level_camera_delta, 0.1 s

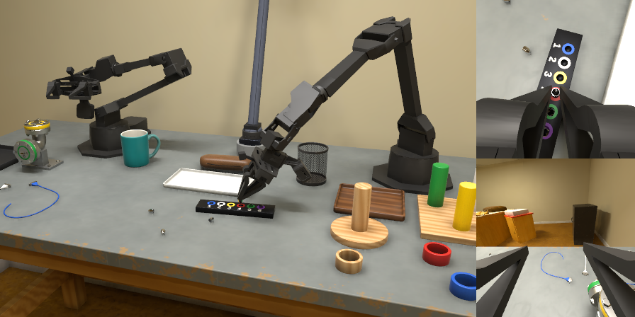R -500 293 1284, -16 12 -98, -99 2 17, 66. L 8 466 997, -50 87 -2, -3 1 100, 9. Camera 506, 0 35 94, 100 1 0

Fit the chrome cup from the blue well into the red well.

R500500500 L500501500500500500497
